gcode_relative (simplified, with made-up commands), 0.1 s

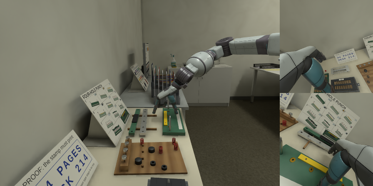R 643 -485 67, -1 -1 -100, 97 -25 -1, 82, tips 22 -11 153, 22 128 153, 8 54 93. L 725 149 589, 0 0 -100, -99 -12 0, 119, tips 22 14 152, 30 -130 154, 6 -130 154. Camera 868 541 479, -7 -96 -26, -100 8 -4

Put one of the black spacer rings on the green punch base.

T1 G91 G1 X1.7 Y10.1 Z14.8 A0.0 B-0.1 C0.5 S65.1
T1 M100 (thumb) 0.0 3.1 -0.3
T1 M100 (index) 0.0 -3.5 -0.2
T2 G91 G1 X0.0 Y0.1 Z0.0
